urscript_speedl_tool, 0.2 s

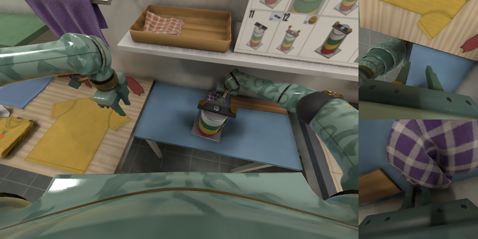R 270 570 490, 10 93 36, -96 -1 30, 17. L -207 374 257, 0 100 0, 16 0 99, 40. Base. Camera 586, 0 88 48, 100 0 0

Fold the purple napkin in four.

speedl(in_tool([-0.003, 0.001, 0.001, 0.02, -0.01, -0.01]), a=5) # right
rq_move(223) # right
speedl(in_tool([0.000, 0.000, 0.000, 0.00, 0.00, 0.00]), a=5) # left
rq_move(162) # left
set_base([0.000, 0.000, 0.00])
